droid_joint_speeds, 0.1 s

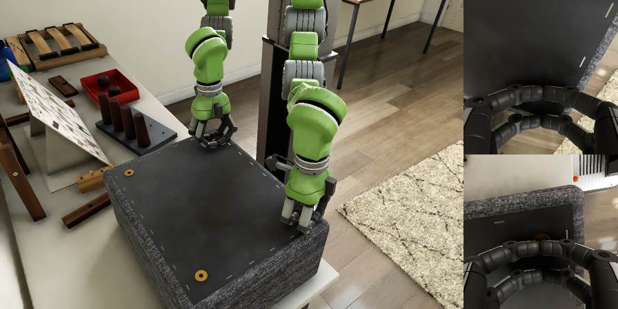R joints -53 22 30 58 131 136 10, 397 233 191, 1 7 -100, -99 13 0, 0, tips 18 -8 130, 18 5 130, -18 8 131, -18 -5 131. L joints 48 6 45 63 119 145 91, 388 561 191, -2 7 -100, -95 -31 -1, 0, tips 18 7 130, 18 -5 130, -18 -6 131, -18 6 131. Torso joints 752. Base. Camera 769 845 744, -44 -63 -64, -82 58 0

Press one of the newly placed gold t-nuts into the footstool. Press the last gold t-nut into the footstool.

[0.01, 0.06, -0.14, -0.03, 0.12, -0.17, 0.11, 1.00, 0.000, 0.013, -0.005, 0.000, -0.024, -0.017, 0.000, -0.021, -0.012, 0.000, 0.025, -0.014, 0.00, 0.07, -0.17, 0.01, 0.12, -0.16, 0.13, 1.00, 0.000, -0.021, -0.014, 0.000, 0.031, -0.023, 0.000, 0.030, -0.020, 0.000, -0.030, -0.020, -0.002, 0.000, 0.000, 0.00]
